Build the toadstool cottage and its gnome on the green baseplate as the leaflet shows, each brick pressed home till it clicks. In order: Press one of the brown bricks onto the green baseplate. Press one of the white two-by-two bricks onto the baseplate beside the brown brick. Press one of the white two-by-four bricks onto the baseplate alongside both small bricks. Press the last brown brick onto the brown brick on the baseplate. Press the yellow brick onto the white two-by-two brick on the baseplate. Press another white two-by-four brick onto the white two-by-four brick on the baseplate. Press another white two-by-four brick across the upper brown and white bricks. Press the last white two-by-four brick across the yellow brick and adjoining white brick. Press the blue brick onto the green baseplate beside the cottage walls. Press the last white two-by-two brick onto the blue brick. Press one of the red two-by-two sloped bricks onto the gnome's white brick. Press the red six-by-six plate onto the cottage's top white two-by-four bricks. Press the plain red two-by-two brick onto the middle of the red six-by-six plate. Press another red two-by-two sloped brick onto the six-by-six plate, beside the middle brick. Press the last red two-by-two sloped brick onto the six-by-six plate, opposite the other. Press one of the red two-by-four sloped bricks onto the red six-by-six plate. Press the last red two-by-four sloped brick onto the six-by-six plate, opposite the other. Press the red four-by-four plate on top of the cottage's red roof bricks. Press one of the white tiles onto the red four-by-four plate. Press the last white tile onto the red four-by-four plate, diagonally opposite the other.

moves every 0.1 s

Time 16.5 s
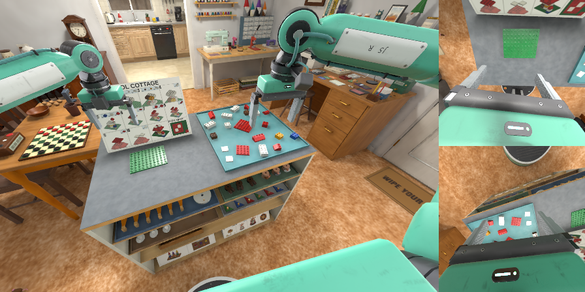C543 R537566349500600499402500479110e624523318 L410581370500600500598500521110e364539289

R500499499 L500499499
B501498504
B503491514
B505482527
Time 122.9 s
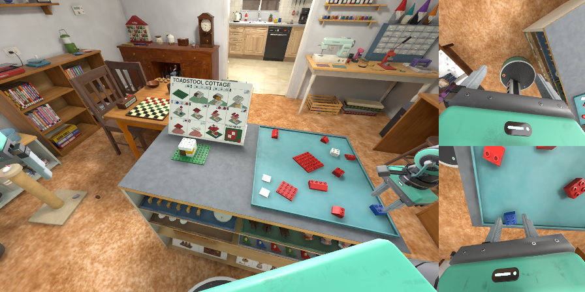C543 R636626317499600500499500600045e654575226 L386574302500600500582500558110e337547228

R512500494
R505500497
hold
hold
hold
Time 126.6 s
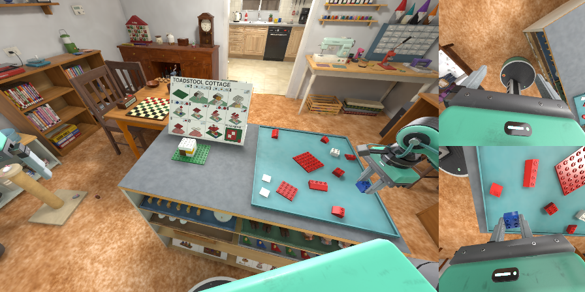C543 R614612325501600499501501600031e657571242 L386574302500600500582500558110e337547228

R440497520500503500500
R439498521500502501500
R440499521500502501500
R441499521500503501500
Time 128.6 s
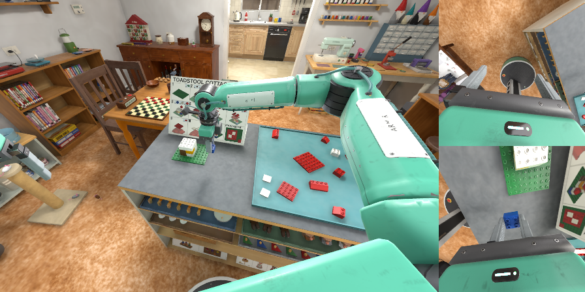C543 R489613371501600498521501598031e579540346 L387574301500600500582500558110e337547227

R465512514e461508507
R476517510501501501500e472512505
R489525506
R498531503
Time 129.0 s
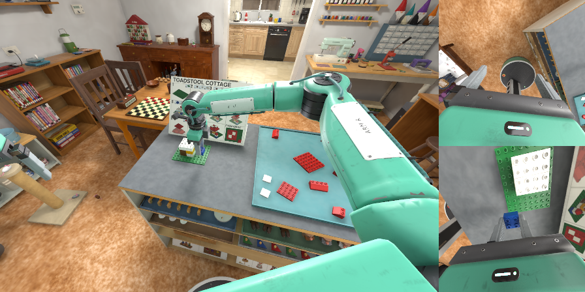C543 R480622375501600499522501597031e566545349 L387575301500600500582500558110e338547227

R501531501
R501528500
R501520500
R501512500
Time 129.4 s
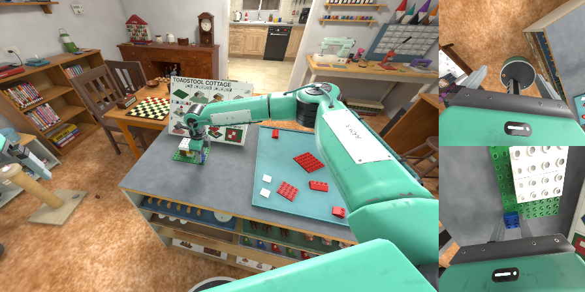C543 R479633375501600499522501597031e565551349 L387574301500600500582500558110e337547227

R501504500
hold
hold
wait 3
R503499499
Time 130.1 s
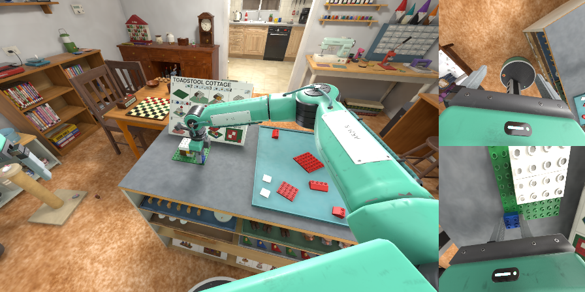C543 R479634375501600499522501597031e565552350 L387574301500600500582500558110e337547227

hold
hold
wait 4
R501500499
R501501499
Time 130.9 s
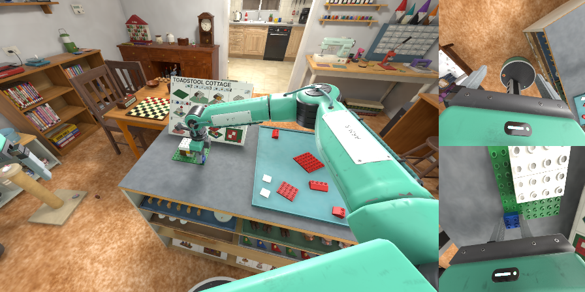C543 R480634375501600499522501597031e565552350 L387574301500600500582500558110e337547227

R501502499
R501503499
R501502498
hold
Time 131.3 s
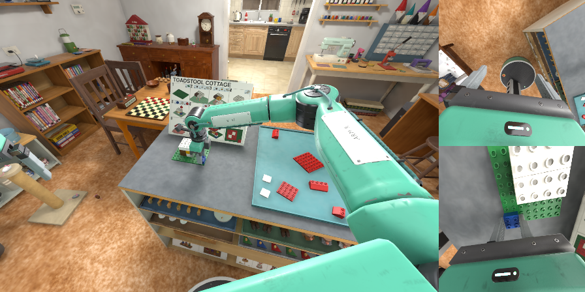C543 R480635375501600499523501597031e565553350 L387574301500600500582500558110e337547227

R500500499
R499500500
R500500502
R503500502
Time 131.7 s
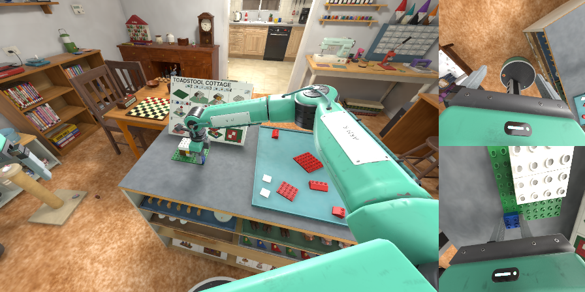C543 R479635376501600499522501597031e564553350 L387574301500600500582500558110e337547227

R505500500500500500500
R504501497
R502503497
R500506499
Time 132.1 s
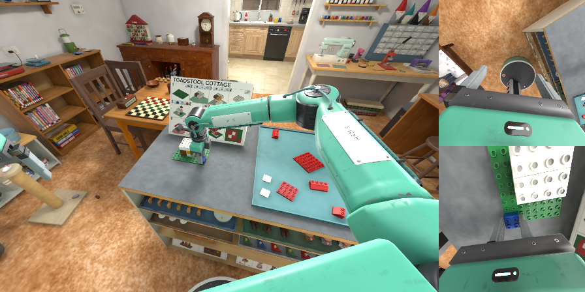C543 R480635375501600500522500597031e565553350 L387574301500600500582500558110e337547227

R500508499
R500509499
R500509499
R500509499499500500500
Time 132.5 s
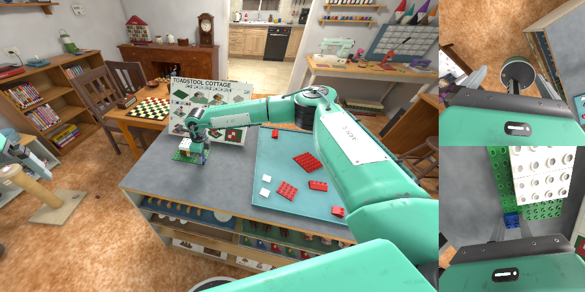C543 R480636376501600499522500597031e564553350 L387574301500600500582500558110e337547228

hold
hold
R501504499
R501500499
R501499499
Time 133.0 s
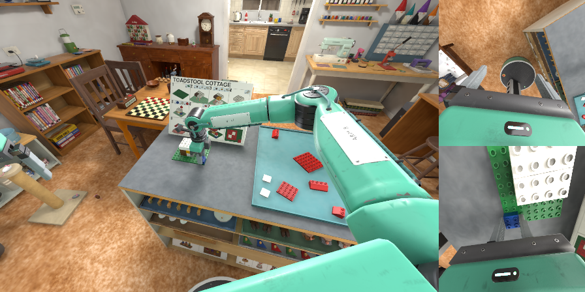C543 R480636375501600499522501597031e564553350 L387575301500600500582500558110e337547227

R501499499500500499512
hold
hold
hold
R501497499
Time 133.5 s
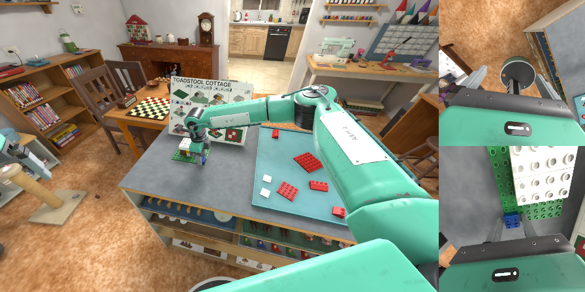C543 R480636375502600499522500597043e564553350 L387574301500600500582500558110e337547227

R501491499
R501483499
R502471499
R503462499
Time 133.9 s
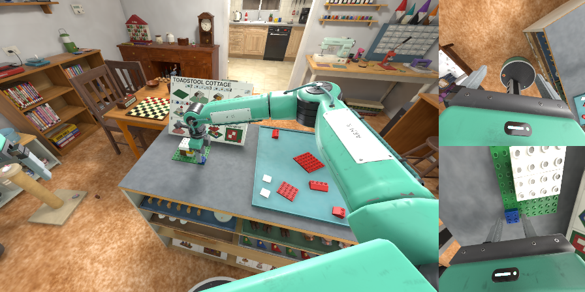C543 R480631375502600499522501597043e565549349 L387574301500600500582500558110e337547227

R505463499e507480497
R511471499e510483497
R527479501
R544485503500501500500
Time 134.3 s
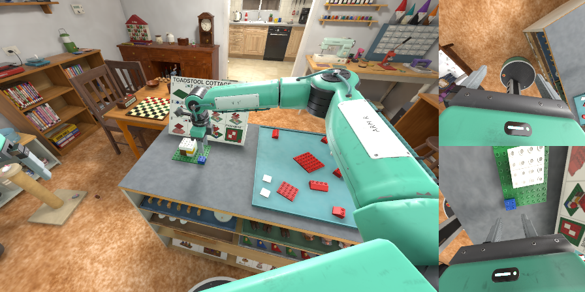C543 R486616375502600499522500597043e572542348 L387574301500600500582500558110e338547227

R557492504500502501500
R563497504500503501500
R566502504500504500500e554502483
R566504504500504499503e549501481
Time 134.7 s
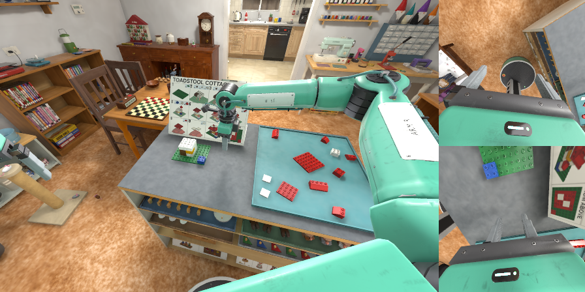C543 R511614377501600499527500596043e595541342 L387574301500600500582500558110e337547227

R565505504500504499500e549504478
R565505504500504500500e547507476
R566506504499505500500e544507474
R567506504500505500500e541506472
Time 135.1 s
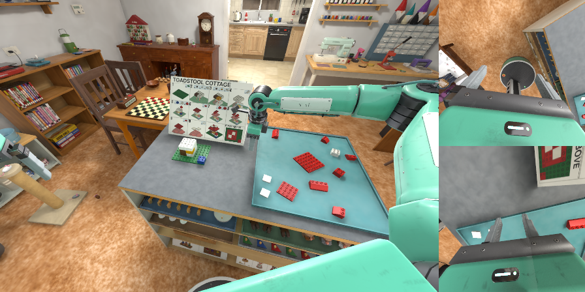C543 R539617379501600499533501594046e616543331 L387574301500600500582500558110e337547227

R566505504500504500500
R566505504500504500500
R565505504500505500500
R565505504500505499500
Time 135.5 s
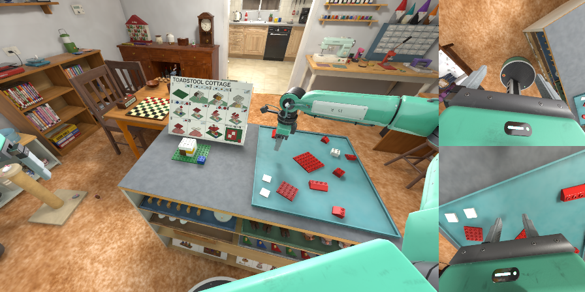C543 R567619381500600499539501592046e632547317 L387574301500600500582500558110e337547227

R566505505500504499500e525506471
R565506504500504500500e522505472
R565505504501505500500e518507476
R565505504501505500500e516508477
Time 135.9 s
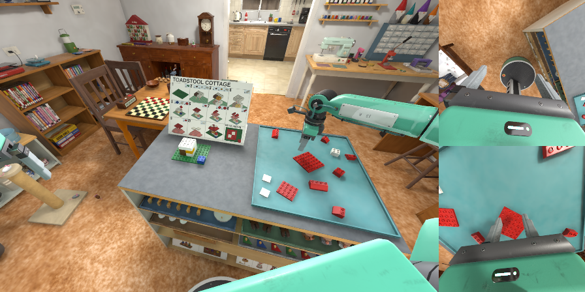C543 R595622383500600499545501589046e642550304 L387574301500600500582500558110e337547227

R565505504500504500500e512505481
R564505504500504499500
R558504504501505499500
R552504503500505500500
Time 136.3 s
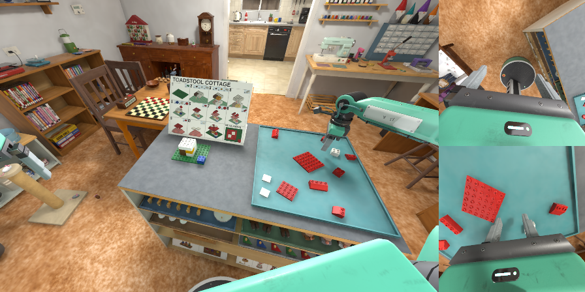C543 R622625384500600499551501586046e647553297 L387574301500600500582500558110e337547227

R542503502500504500500
R532502502501503499500
R522501501501502499500
R513499500500502500500
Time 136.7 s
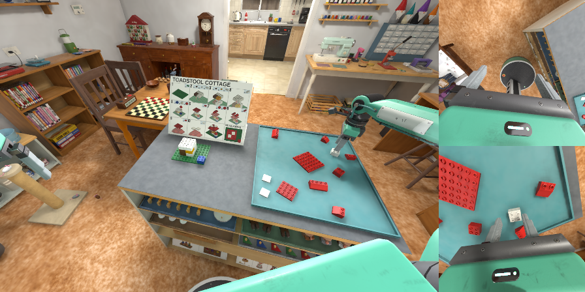C543 R637626385500600500555500584046e648554295 L386574301500600500582500558110e337547227

R506499499500501500500
hold
hold
hold
hold
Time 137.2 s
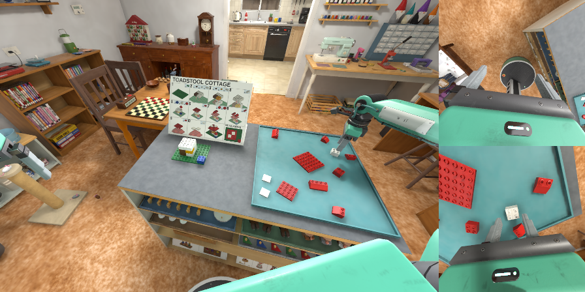C543 R639626385500600499556500583046e648554295 L386574301500600500582500558110e337547227

hold
R498498499
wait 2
R499499499
hold
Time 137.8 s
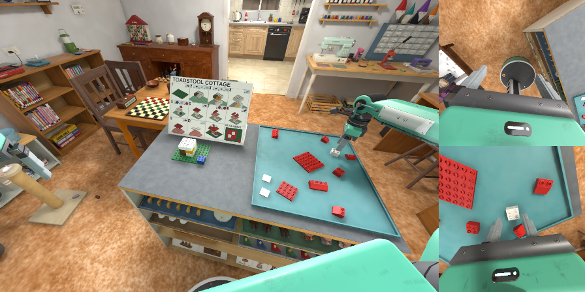C543 R638626385500600500556500583046e648554295 L386574301500600500582500558110e337547227

R500500499
R501505499
R501511499500499500500
R500517499500498500500
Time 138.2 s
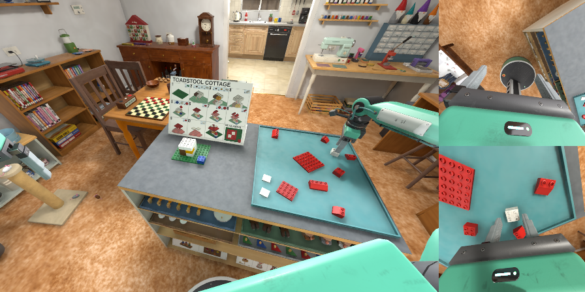C543 R638630386500600499555501584046e648554295 L386574301500600500582500558110e337547227

R500520499
R500516499
R499509499
R499503499
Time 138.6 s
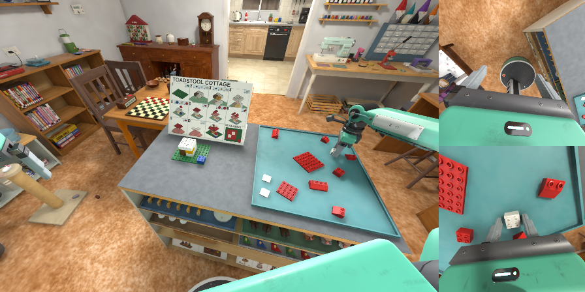C543 R638636385500600499554501584046e647556296 L386574301500600500582500558110e337547227

hold
hold
R500499499500500499460
R500499499500500499460
R499499499500500500460
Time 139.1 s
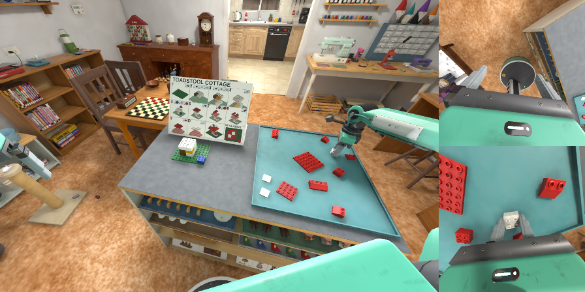C543 R638636385501600499554500584031e647556297 L386574301500600500582500558110e337547227

R499498499500500500490
R500497499500500500490
R500491499500500500490
R500483499
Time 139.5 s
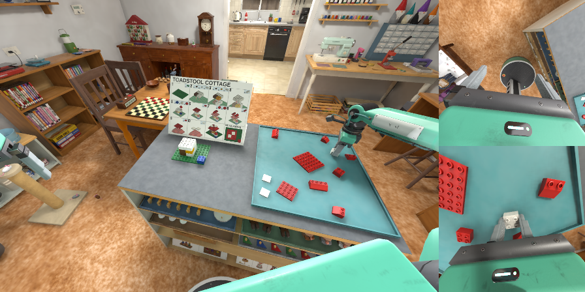C543 R638635385501600499554500584031e647556296 L386574301500600500582500558110e337547227

R497470498e501493497
R493460498e501489496
R483459497500499500500
R471465496
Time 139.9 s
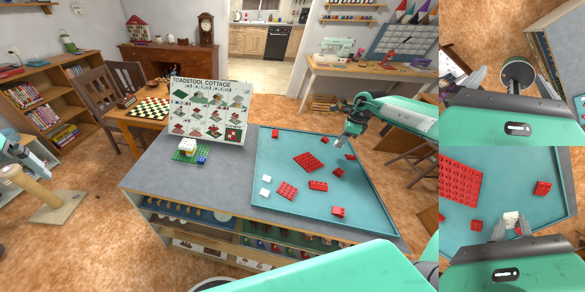C543 R635620385500600500554500584031e648552294 L386574301500600500582500558110e337547227

R456473496500498500500
R445480495500497500500
R437488494500496500500
R435493494499496500500
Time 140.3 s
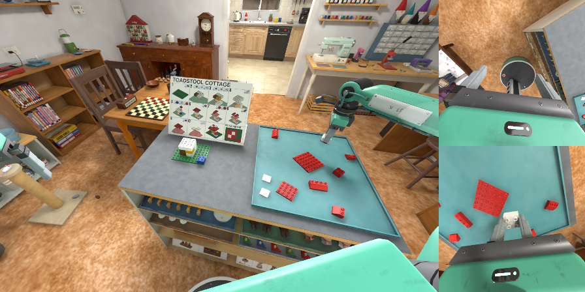C543 R613612384501600500550500586031e646550298 L386574301500600500582500558110e337547227

R434497494499496501500e485492524
R434499494500496501500e483489525
R435500494500496501500
R434499494500495500500
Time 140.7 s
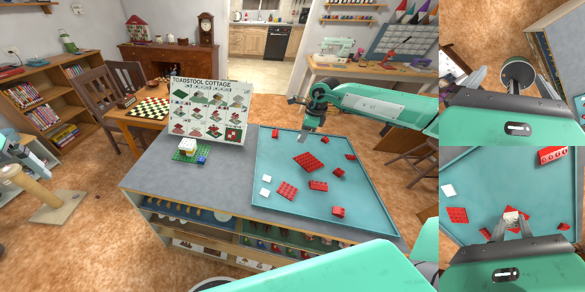C543 R585611382501600499545500589031e639547308 L387574301500600500582500558110e337547227

R434499494500495500500
R434500494500496501500e469490533
R434499494500496501500
R434498494500496501500
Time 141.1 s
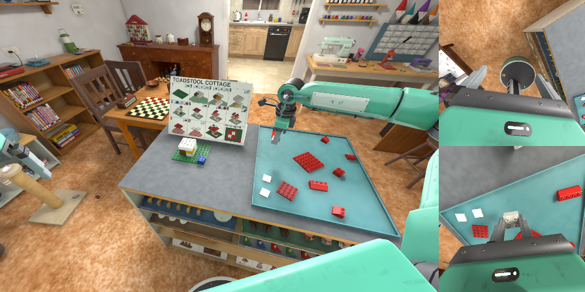C543 R556611380501600499539500592031e627543322 L387574301500600500582500558110e337547227

R435500493500496500500
R435499494500496500500
R435499494500495501500e452494530
R436499494500495501500e452494526
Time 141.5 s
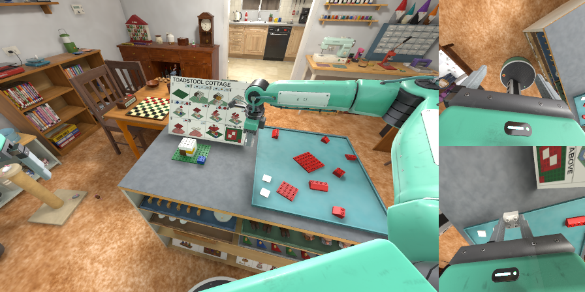C543 R529612378501600499533501594031e609541335 L387574301500600500582500558110e337547227

R435499494500496501500e447496525
R435500494500496500500
R436502495501496500500
R440504494501496501500
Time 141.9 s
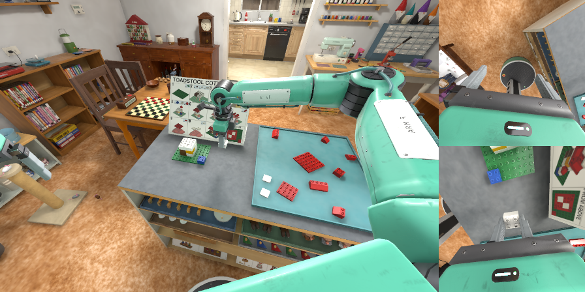C543 R501612376502600499527501596031e585540345 L387574301500600500582500558110e337547227

R447507495500496501500
R457510496500497501500
R471516497500498501500
R484521498501498501500
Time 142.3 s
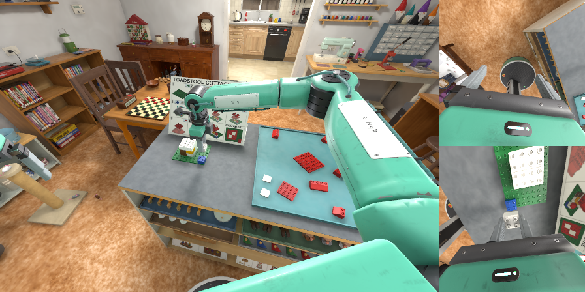C543 R481617375501600499523501597031e568544349 L387574301500600500582500558110e338547227

R495526499e490511502
R500527499500500500500
R501520500
R501513500
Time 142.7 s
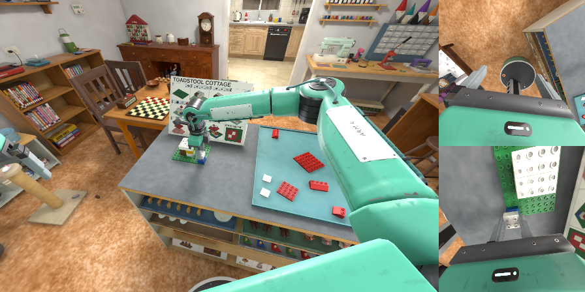C543 R479628375501600499522501598031e565548349 L387574301500600500582500558110e337547227

R501505499
hold
hold
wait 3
R503499500
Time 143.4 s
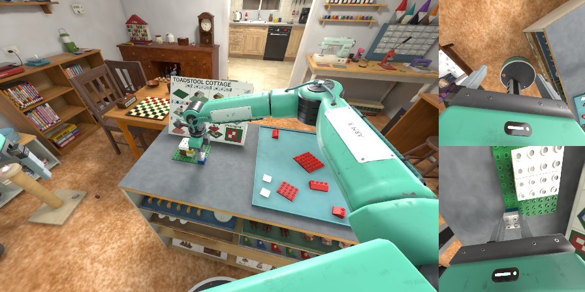C543 R479629375501600499522501598031e565549349 L387574301500600500582500558110e337547227

hold
hold
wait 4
R501500499
R501501500500499501500
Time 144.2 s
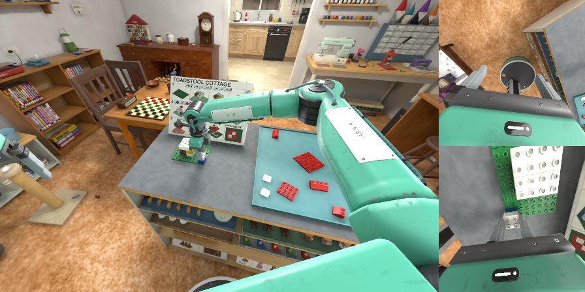C543 R480629375501600499522501598031e565549349 L387574301500600500582500558110e337547227

R501502500
hold
R501501498
R500500497
